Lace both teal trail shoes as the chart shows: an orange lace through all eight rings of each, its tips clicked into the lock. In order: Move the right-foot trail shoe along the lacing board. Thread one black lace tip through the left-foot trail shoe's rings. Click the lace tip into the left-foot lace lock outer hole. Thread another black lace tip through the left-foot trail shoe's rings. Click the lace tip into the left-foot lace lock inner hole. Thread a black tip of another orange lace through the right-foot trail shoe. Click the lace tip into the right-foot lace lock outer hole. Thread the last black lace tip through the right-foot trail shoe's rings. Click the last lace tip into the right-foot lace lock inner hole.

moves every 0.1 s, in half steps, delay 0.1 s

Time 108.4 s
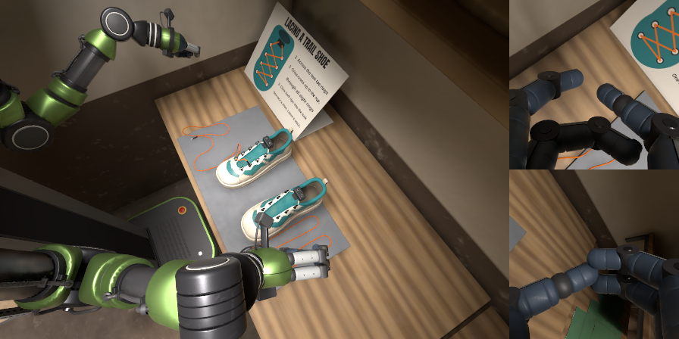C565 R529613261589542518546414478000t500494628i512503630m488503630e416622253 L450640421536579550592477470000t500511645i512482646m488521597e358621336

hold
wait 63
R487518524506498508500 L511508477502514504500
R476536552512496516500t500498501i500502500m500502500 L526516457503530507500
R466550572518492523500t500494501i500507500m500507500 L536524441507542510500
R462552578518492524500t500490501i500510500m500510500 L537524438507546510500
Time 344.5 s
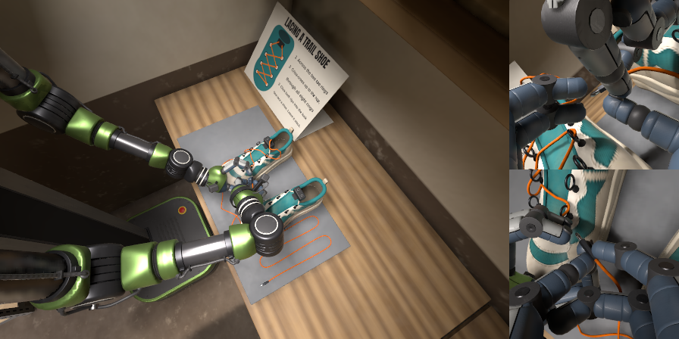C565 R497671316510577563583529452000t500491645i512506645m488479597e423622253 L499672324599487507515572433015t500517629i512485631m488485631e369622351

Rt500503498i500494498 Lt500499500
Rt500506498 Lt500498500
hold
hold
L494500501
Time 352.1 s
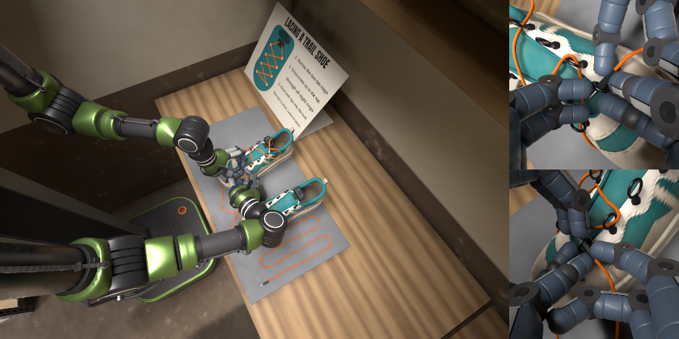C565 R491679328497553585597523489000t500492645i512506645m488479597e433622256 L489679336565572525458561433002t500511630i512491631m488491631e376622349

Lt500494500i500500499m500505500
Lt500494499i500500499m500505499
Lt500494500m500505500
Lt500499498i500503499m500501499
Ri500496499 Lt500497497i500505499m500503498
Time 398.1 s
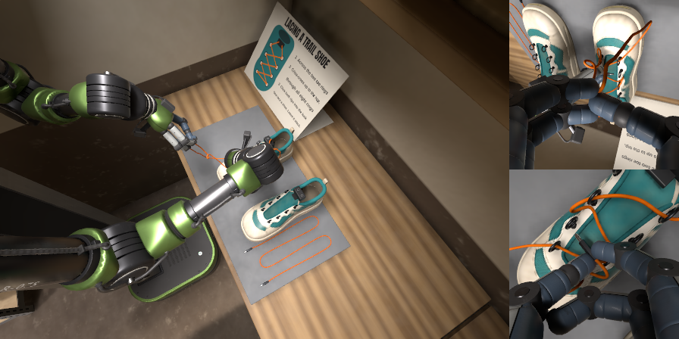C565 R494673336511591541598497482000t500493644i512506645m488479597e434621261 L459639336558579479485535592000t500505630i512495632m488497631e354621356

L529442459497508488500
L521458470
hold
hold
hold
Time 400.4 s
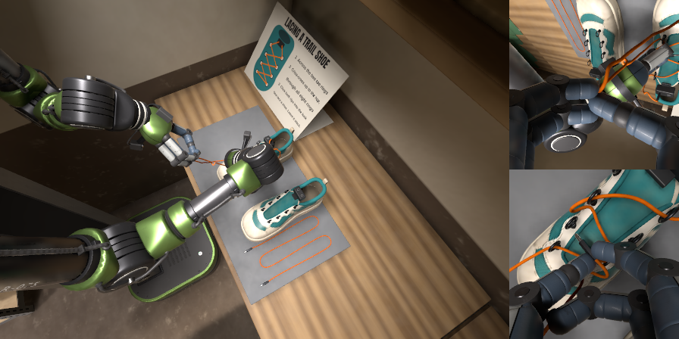C565 R494673336511591541598497482000t500493644i512506645m488479597e434621261 L465627318564571470498540592000t500505630i512495632m488497631e363622354

L499498470474534488500
L500496467470536488500
L500494467467534487500i500505497m500503498
L501494464466530485500t500495497
L501496464466528485500i500506497m500504498
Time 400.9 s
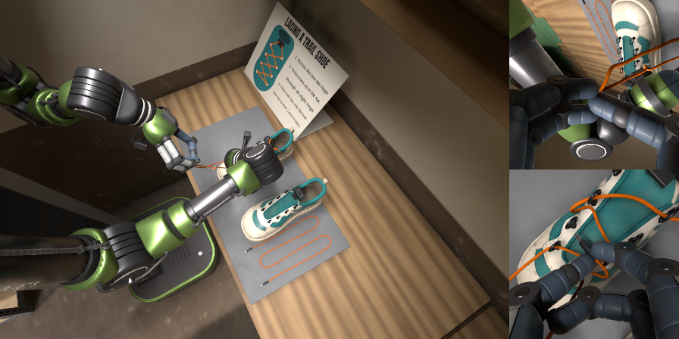C565 R493672336511591541598497482000t500493644i512506645m488479597e434621261 L465626312559559446520555581000t500505630i512495632m488497631e356621356

L501498464466524485500t500494496
L499498476475516490500
L498498487486508494500
hold
Lt500496498i500504498m500502499
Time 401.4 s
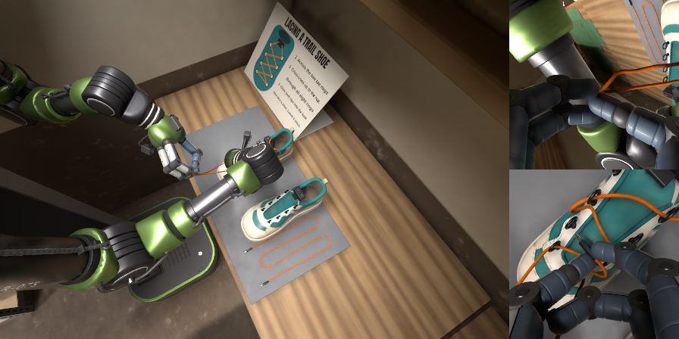C565 R494673336511591541598497482000t500493644i512506645m488479597e434621261 L466625305554541426537567564000t500505630i512495632m488497631e351620355

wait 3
L497500499
L496500497
hold
hold
L497500499
hold
hold
L493524490505492497500
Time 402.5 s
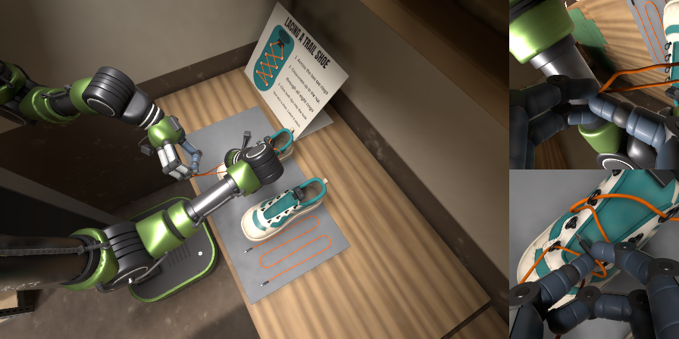C565 R494673336511591541598497482000t500493644i512506645m488479597e434621261 L465625305554541426537567564000t500505630i512495632m488497631e350620356

L489548481513486494500
L485568474518482491500
L484572472521482488500
L485574474521486483500
L485576474522490481500
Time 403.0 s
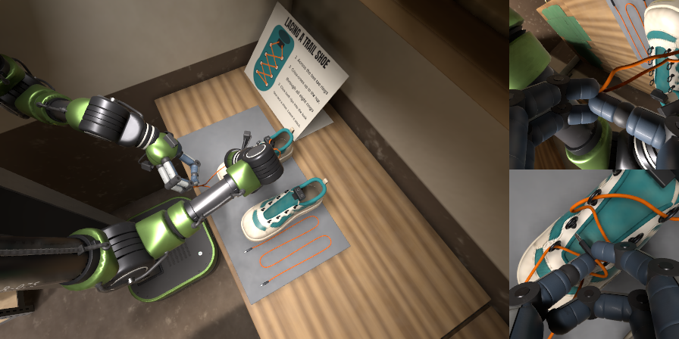C565 R493672336511591541598497482000t500493644i512506645m488479597e434621261 L464637301563545437533558574000t500505630i512495632m488497631e347619361

L491576476520492486500
L496576478516492497500
L502574481513488509500
L506576486512486516500
L509576487514486520500
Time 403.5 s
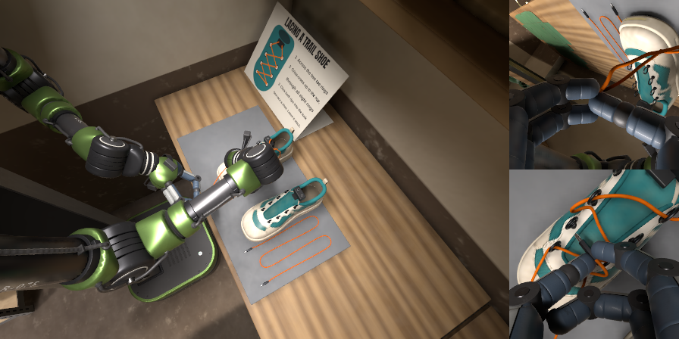C565 R494673336511591541598497482000t500493644i512506645m488479597e434621261 L463653297569549448530547583000t500505630i512495632m488497631e351619366

L509576487515486522500
L509574487516484523500
L510574489518482523500
L512576492515484517500
L515576495512486512500t500496497m500503498
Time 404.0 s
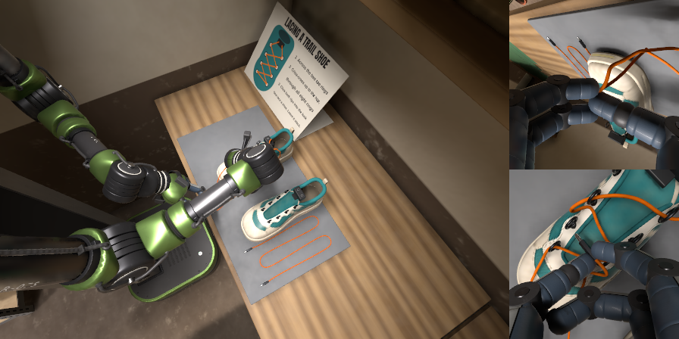C565 R494673336511591541598497482000t500493644i512506645m488479597e434621261 L466672295566566463511540591000t500505630i512495632m488497631e363622357

L515576499511490508500t500496498
L516576501511490508500
L517576503511490508500t500496497
L517570503508490507500t500496498m500502499
L512548503506494504500t500496497m500503498
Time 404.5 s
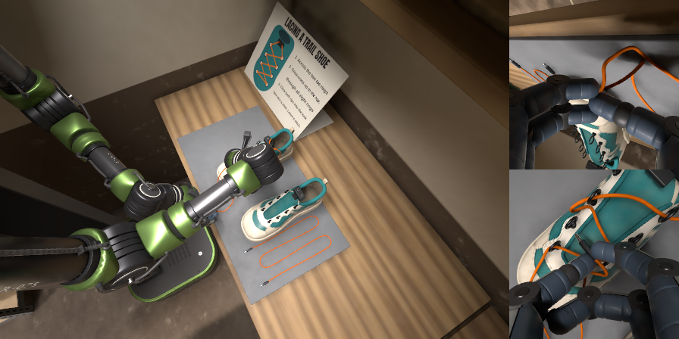C565 R494673336511591541598497482000t500493644i512506645m488479597e434621261 L470688295564572474501533594000t500505630i512495632m488497631e371622349

L505524502t500495497i500505497
Lt500496498i500504498m500502499
hold
hold
hold
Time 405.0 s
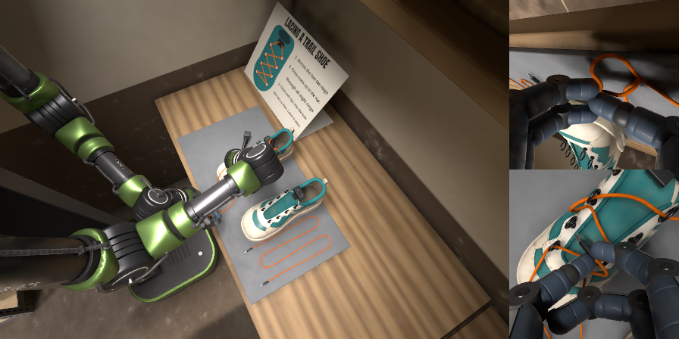C565 R494673336511591541598497482000t500493644i512506645m488479597e434621261 L471692296564573475500532595000t500505630i512495632m488497631e373622348

Lt500497498
Lt500503499i500498499m500496500
Lt500511499i500490499m500490499
Lt500515499i500484499m500479500
Lt500516500i500485500m500482500
Lt500512500i500488500
hold
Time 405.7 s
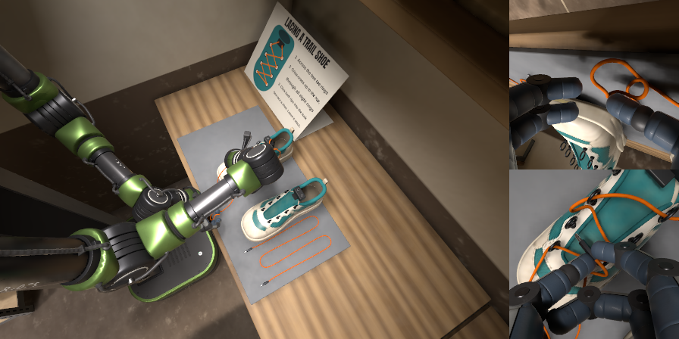C565 R494673336511591541598497482000t500493644i512506645m488479597e434621261 L471692296564573475500532595023t500520629i512481631m488479631e373622348

hold
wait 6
L496498500
L488488503
L479478508
L474470510
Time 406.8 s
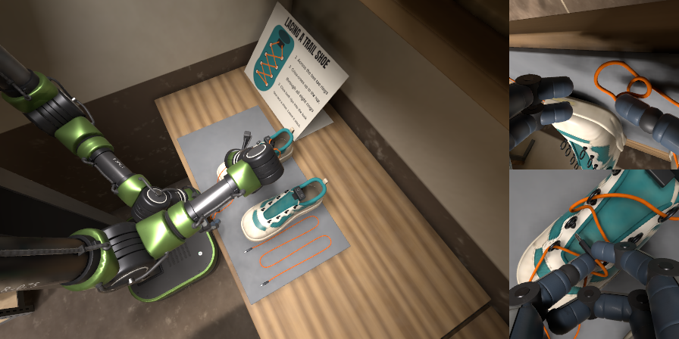C565 R494673336511591541598497482000t500493644i512506645m488479597e434621261 L469690296564573475500532595032t500525629i512476631m488476631e371622349

L473470509
L479478508
L488488503500500500500
hold
hold
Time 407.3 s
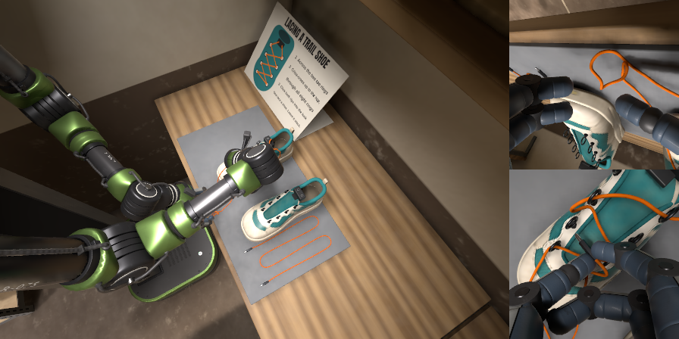C565 R494673336511591541598497482000t500493644i512506645m488479597e434621261 L466686298563573475500532595032t500525629i512476631m488476631e368622352

hold
L493490508488490503500t500495500i500505500m500505500
L486480518478480506500
L480472527469472508500t500495500i500505500m500505500
L478470528467470509500t500495500i500505500m500505500
L479470530466470512500t500499499i500501499m500501499
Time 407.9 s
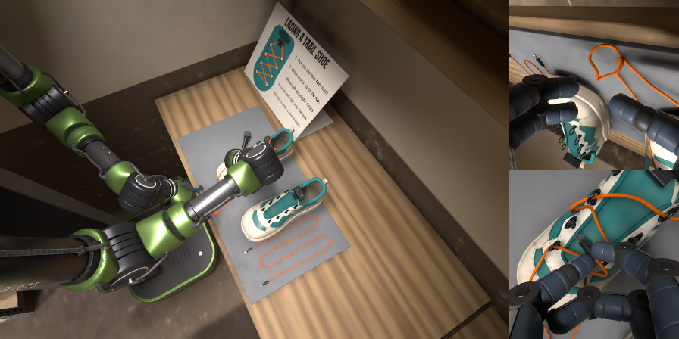C565 R494673336511591541598497482000t500493644i512506645m488479597e434621261 L464683301564572473488543589022t500520629i512481631m488481631e366622354

L481470529468470511500t500494497i500505498m500505498
L481472529468470513500t500498499i500502499m500502499
L482476531470468512500t500494498i500505499m500505499
L485478534470468512500t500500502i500501501m500500501
L489482537470466512500t500498500i500502500m500502500
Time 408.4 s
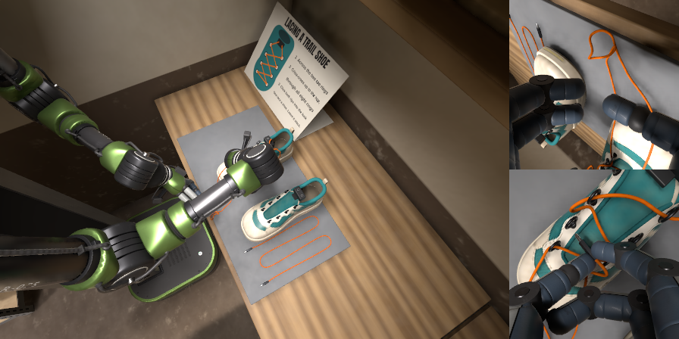C565 R494673336511591541598497482000t500493644i512506645m488479597e434621261 L460677307564571471465561571011t500514627i512486629m488486629e359621358

L490484538471466514500t500502502i500499501m500499501
L491486537471466514500
L492488539474466515500
L493490541474466515500
L495488540473464513500
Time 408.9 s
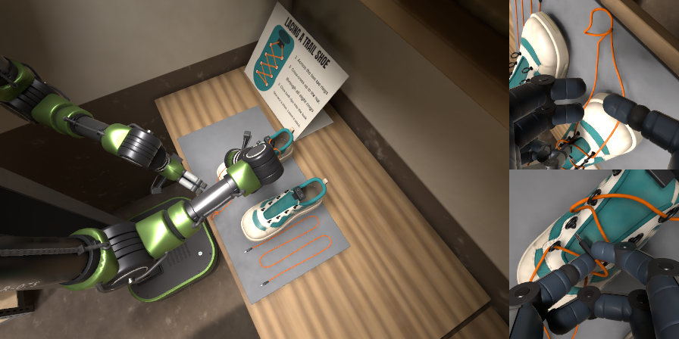C565 R494673336511591541598497482000t500493644i512506645m488479597e434621261 L458674316564572472441569543013t500516629i512485630m488485630e353621357

L495490540473464513500
L495490540475464512500
L495490540475466512500
L493490541473466513500
L495490540473464513500
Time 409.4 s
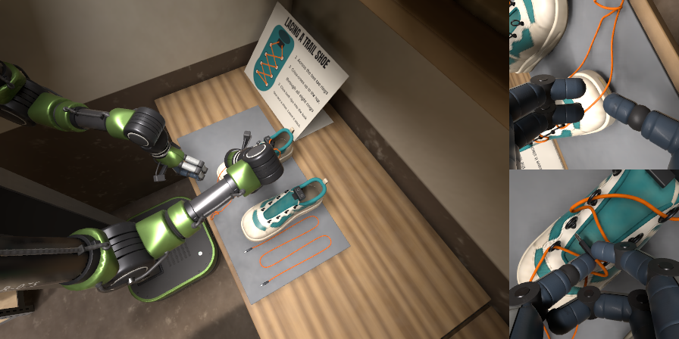C565 R494673336511591541598497482000t500493644i512506645m488479597e434621261 L457672324564573475428568515013t500516629i512485630m488485630e350620355

L495490540473464513500
L495490540475464512500
L497492539472466511500
L500492538472466511500
L507494537469466510500
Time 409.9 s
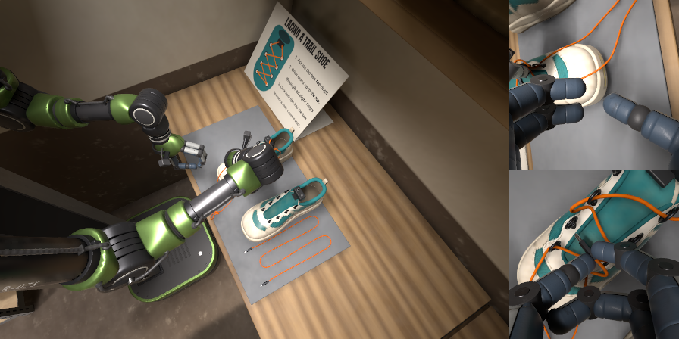C565 R494673336511591541598497482000t500493644i512506645m488479597e434621261 L456670334563574476423560479013t500516629i512485630m488485630e348620350

L512496534469466510500
L518498533469468510500
L524498531468470511500
L532502529466472512500
L538502528466474512500
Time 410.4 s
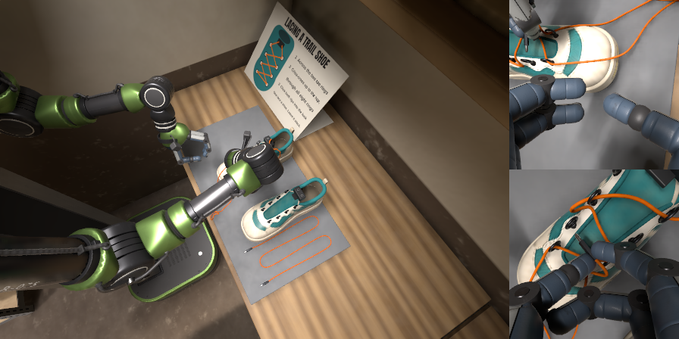C565 R494673336511591541598497482000t500493644i512506645m488479597e434621261 L461670341563573474427545448013t500516629i512485630m488485630e354621347

L542504527465476515500
L542504527465476515500
L543504528462478514500
L543504528462480514500
L543504528460482515500
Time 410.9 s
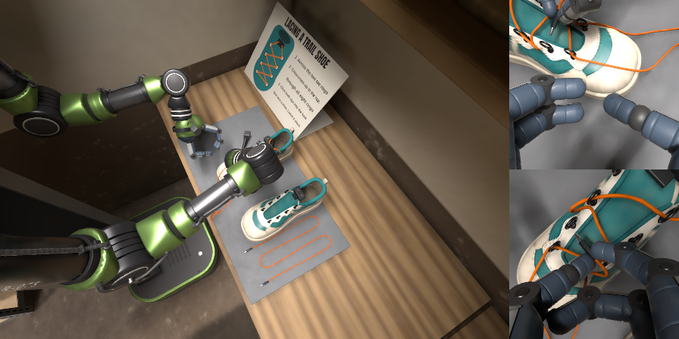C565 R494673336511591541598497482000t500493644i512506645m488479597e434621261 L470671347561571465434520428013t500516629i512485630m488485630e367622349

L542504527461482516500
R499502498505498491500 L541506525459484517500
R500504500509496482500 L539506521460488519500
R498506501516494473500 L537508518460490519500
R498504501517492470500 L536508514461492521500
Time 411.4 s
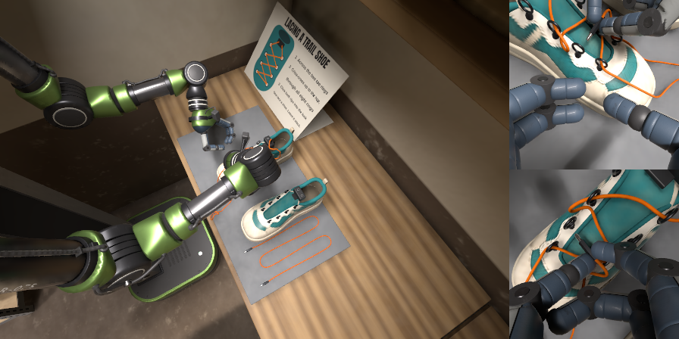C565 R494673336515589544598492483000t500493644i512506645m488479597e432621260 L478672351557567452441492420013t500516629i512485630m488485630e378622354

R497504499513494476500 L533512509462492523500
L529512506461494525500
L528514502464494526500
L525514501466496525500
L517510498476498518500
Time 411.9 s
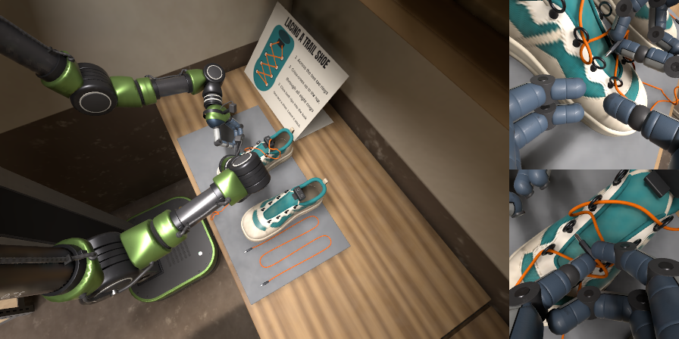C565 R494674337525583550597480485000t500493644i512506645m488479597e427622256 L485675353548560436450460424013t500516629i512485630m488485630e394618363

hold
hold
hold
hold
L495496489
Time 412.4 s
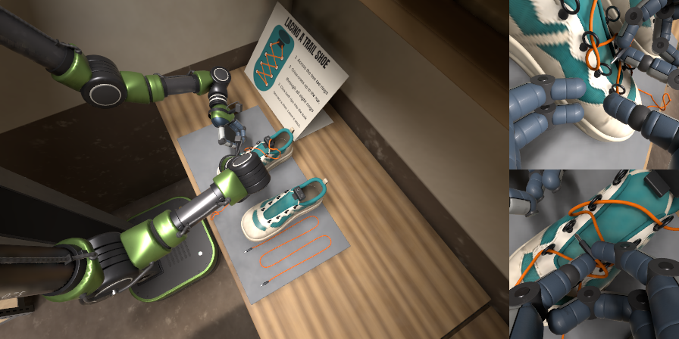C565 R494674337525583550597480485000t500493644i512506645m488479597e426622256 L486676353545558432453450427013t500516629i512485630m488485630e401616367

L495494480
L497496475502500499500
L500500478
L504506480
L506508486
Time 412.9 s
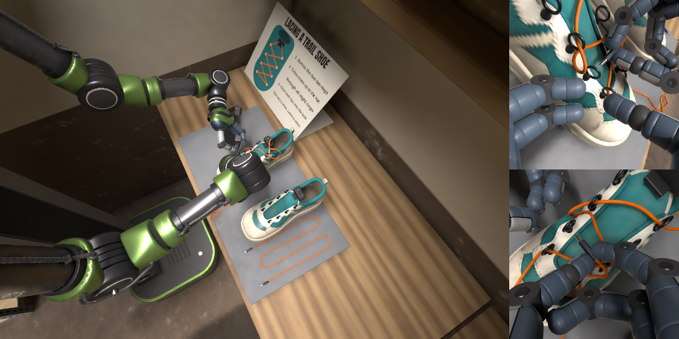C565 R494674337525583550597480485000t500493644i512506645m488479597e427622256 L486676349545558432453451427013t500516629i512485630m488485630e399617365

L510506493
L512502501
L513498505
L512496507
L512496507
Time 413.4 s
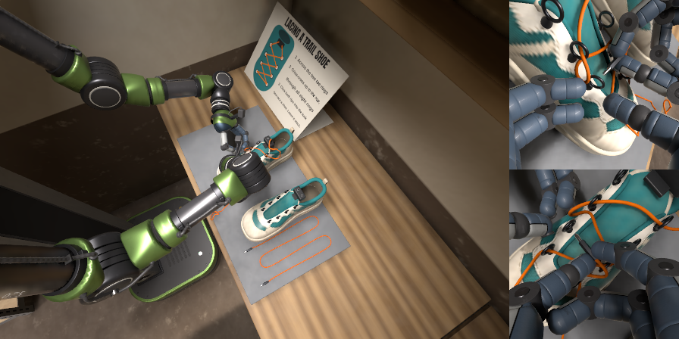C565 R494674337525583550597480485000t500493644i512506645m488479597e427622256 L489677348545558432453451427013t500516629i512485630m488485630e402616366

L511496508
L504492509
L499490512
L490488511
L484490512
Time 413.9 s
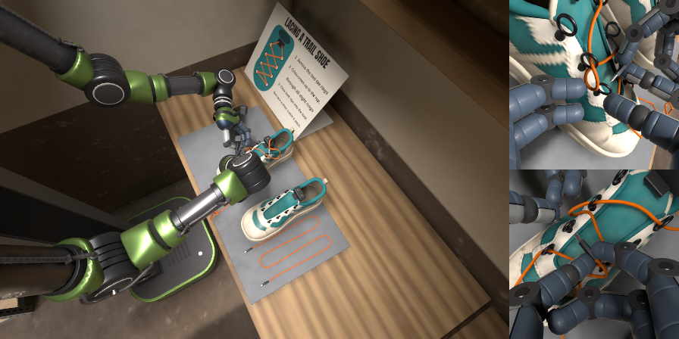C565 R494674337525583550597480485000t500493644i512506645m488479597e427622256 L491676350545558432453451427013t500516629i512485630m488485630e404615367

L477498511
L476504509
L480506505
hold
L496500500
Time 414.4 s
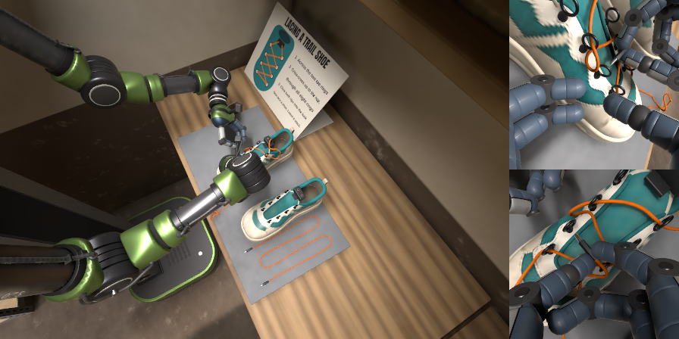C565 R494674337525583550597480485000t500493644i512506645m488479597e426622256 L487676353545558432453451427013t500516629i512485630m488485630e400616366

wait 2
L497498490
L497498479
L497500475498500501500
L499504476
L505508482
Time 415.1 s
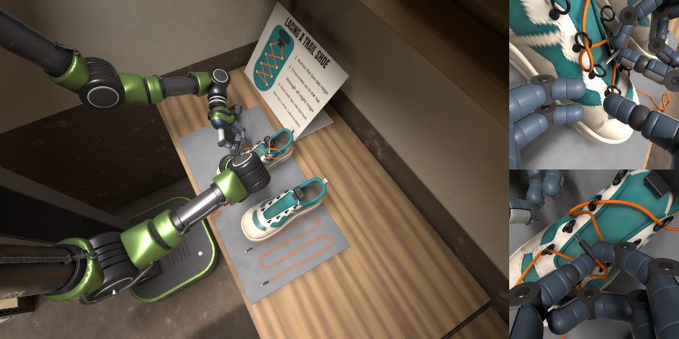C565 R494674337525583550597480485000t500493644i512506645m488479597e427622256 L486676350545558432453451427013t500516629i512485630m488485630e399617365

L507510488
L508508494
L508504498
L510500502
L509500505
